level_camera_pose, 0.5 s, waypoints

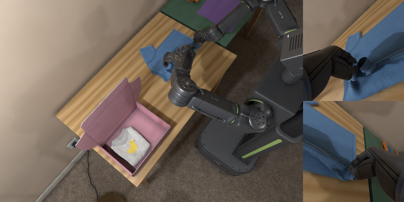R 234 1086 847, 0 100 0, -50 0 86, 0, tips 16 42 101, 17 49 106, 4 44 105, -10 41 103, -23 42 92. L 64 1066 698, 0 100 0, 84 0 -54, 0, tips 16 -42 100, 19 -52 106, 4 -45 103, -10 -44 102, -24 -45 92. Base. Camera 1116, -4 92 40, 100 4 0
R559771462500600500450500586000t500500500i500500500m500500500r500500500l500500500 L516767425500600500584500446000t500500500i500500500m500500500r500500500l500500500 B500500500

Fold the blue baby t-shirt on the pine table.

R560770460500600500437500578000t503529479i499475488m500490494 L523757419500600500578500438000t502476483i497524489m500507496
